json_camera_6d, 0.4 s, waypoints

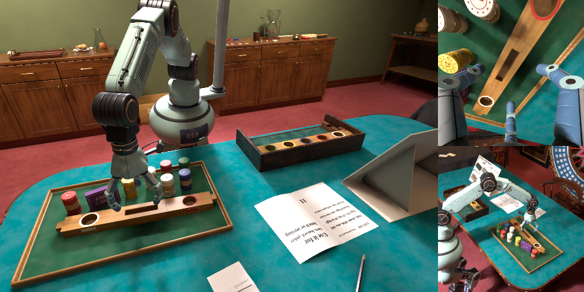R -222 135 674, 1 86 52, 25 50 -83, 96, tips 0 -57 146, 49 28 147, -48 28 147. Base. Camera 558, -2 -86 -51
{"arm": {"position": [-0.222, 0.135, 0.674], "rotation": [0.969, -0.135, 0.207, 0.247, 0.500, -0.830], "gripper": 0.096, "thumb": [0.000, -0.057, 0.146], "index": [0.049, 0.028, 0.147], "middle": [-0.048, 0.028, 0.147]}, "base": [0.000, 0.000, 0.000]}

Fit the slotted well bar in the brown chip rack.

{"arm": {"position": [-0.221, 0.194, 0.710], "rotation": [0.969, -0.135, 0.207, 0.247, 0.499, -0.831], "gripper": 0.097, "thumb": [0.000, -0.057, 0.146], "index": [0.049, 0.029, 0.147], "middle": [-0.048, 0.028, 0.147]}, "base": [0.000, 0.000, 0.000]}
